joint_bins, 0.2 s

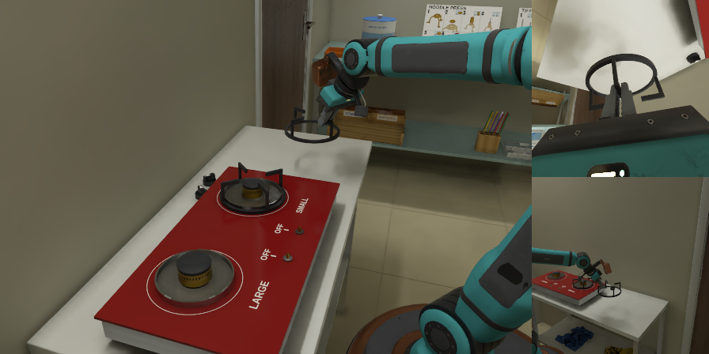R joints 49 -21 122 3 47 -7, 396 -370 179, 38 -37 -85, 69 72 -1, 6. Camera 381 733 593, 14 -87 -47, -99 -16 0

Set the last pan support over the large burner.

114 121 130 134 134 117 0
